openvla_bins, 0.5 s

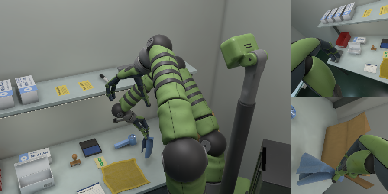R 7 224 1672, 47 86 17, 46 -41 78, 0, tips 16 35 146, 15 49 145, 6 36 68. L -55 12 1063, -1 85 53, 94 19 -28, 118, tips 15 27 141, 23 -110 144, 6 -110 144. Camera 1283, 1 -85 -53

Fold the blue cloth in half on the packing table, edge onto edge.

157 140 126 123 83 108 0 128 128 128 128 128 128 128 128 128 128 128 128 128 128 128 255 128 128 128 128 128 128 128 128 128
